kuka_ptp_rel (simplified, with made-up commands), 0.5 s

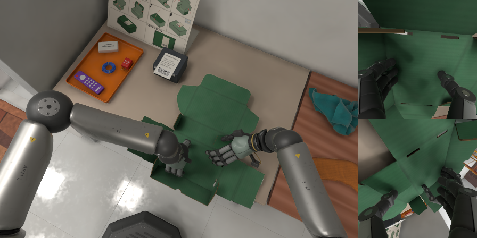R joints 94 27 -117 65 -47 49 -22, 615 -95 83, -20 60 -77, -92 15 36, 85, tips 0 -52 144, 23 51 147, 0 51 147, -23 51 147. L joints 95 17 -113 99 -59 -8 -9, 531 12 25, 19 -13 -97, 98 1 19, 85, tips 0 53 145, 23 -52 144, 0 -49 147, -23 -50 147. Torso joints 680. Base. Camera 346 -40 942, 33 14 -93, 44 -90 2

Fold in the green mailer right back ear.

R: PTP_REL {A1 -0.55, A2 -1.47, A3 -1.44, A4 -1.87, A5 0.85, A6 1.49, A7 -2.64}
R: GRIP(85.0)
R: SET_thumb({thumb_x 0.0, thumb_y -0.6, thumb_z 1.1})
L: GRIP(83.4)
L: SET_thumb({thumb_x 0.0, thumb_y 1.0, thumb_z 0.0})
L: SET_index({index_x 0.0, index_y -1.1, index_z 0.6})
